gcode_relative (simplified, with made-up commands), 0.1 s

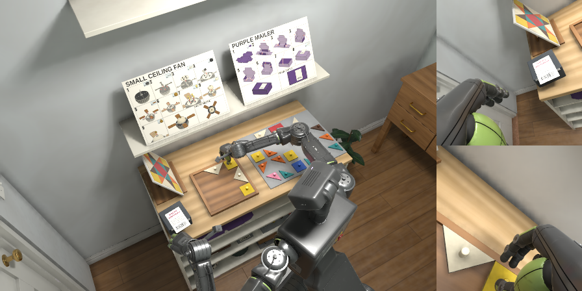R 606 -110 896, 1 0 -100, 95 -31 1, 23, tips 15 28 125, 24 65 126, 6 66 125, -10 40 65, -22 40 58. L 310 399 1123, -1 -1 -100, -100 0 1, 96, tips 15 12 123, 21 -106 124, 4 -106 125, -13 -107 122, -28 -104 102. Base. Camera -173 638 2400, 46 -41 -79, -72 -70 -5

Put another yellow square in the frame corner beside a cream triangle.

T1 G91 G1 X-12.6 Y-24.8 Z-0.3 A0.0 B0.1 C4.3 S23.0
